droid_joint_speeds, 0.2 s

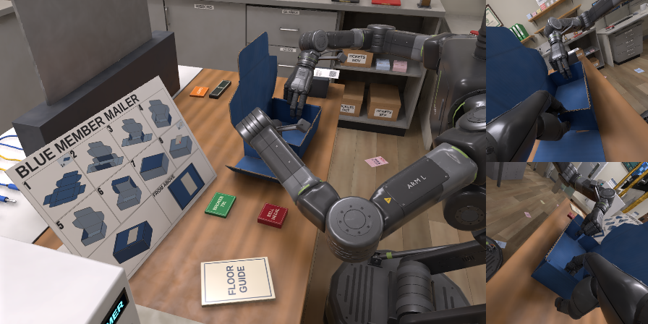R joints 82 51 -72 105 104 -63 -37, 463 -127 50, 6 6 -100, 9 99 6, 47, tips 15 16 124, 23 78 125, 6 79 125, -10 40 62, -22 40 56. L joints 68 46 -57 95 110 -68 -36, 472 109 46, -16 -26 -95, -22 95 -23, 0, tips 10 -47 122, 18 -56 126, 7 -45 62, -10 -43 56, -22 -41 51. Torso joints 222. Base. Camera 299 948 637, 25 -77 -59, -95 -31 0

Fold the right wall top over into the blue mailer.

[0.00, 0.00, 0.00, 0.00, 0.00, 0.00, 0.00, 0.47, 0.000, 0.000, 0.000, 0.000, 0.000, 0.000, 0.000, 0.000, 0.000, -0.002, -0.006, 0.015, 0.000, -0.002, 0.006, 0.00, 0.00, 0.00, 0.00, 0.00, 0.00, 0.00, 1.00, 0.000, 0.000, 0.000, 0.000, 0.000, 0.000, 0.000, 0.000, 0.000, 0.000, 0.000, 0.000, 0.000, 0.000, 0.000, 0.000, 0.000, 0.000, 0.00]
